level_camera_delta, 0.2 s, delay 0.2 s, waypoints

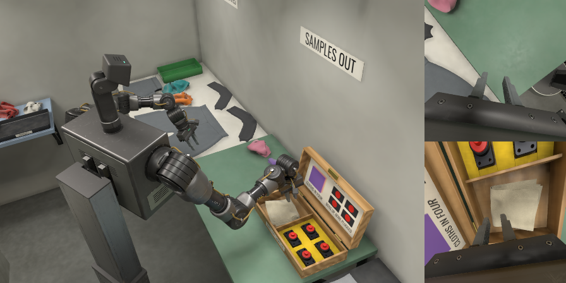R 235 1284 1201, 12 99 4, -92 13 -37, 24. L -208 1246 1580, 37 93 -9, -47 11 -87, 34. Base. Camera 1376, -6 61 79, 100 9 0

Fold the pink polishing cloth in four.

R500496500 L501501500501501500500 B500500500
